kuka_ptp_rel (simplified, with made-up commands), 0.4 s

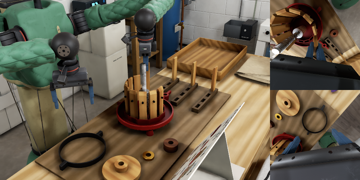R joints 107 55 -92 102 -79 99 -96, 767 -326 1095, 0 0 -100, -59 -81 0, 110. L joints 111 32 -98 99 108 -91 -76, 767 56 1092, 0 1 -100, -62 79 1, 11. Torso joints 573. Camera 1528 -813 1629, -60 63 -49, 74 68 -3

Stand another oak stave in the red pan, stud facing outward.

R: PTP_REL {A1 0.08, A2 0.09, A3 0.05, A4 0.06, A5 0.06, A6 0.06, A7 -0.01}
L: PTP_REL {A1 -0.83, A2 -0.15, A3 -0.89, A4 1.08, A5 -1.23, A6 1.23, A7 -0.03}
L: GRIP(0.0)
SET_torso({t1 -1.0})
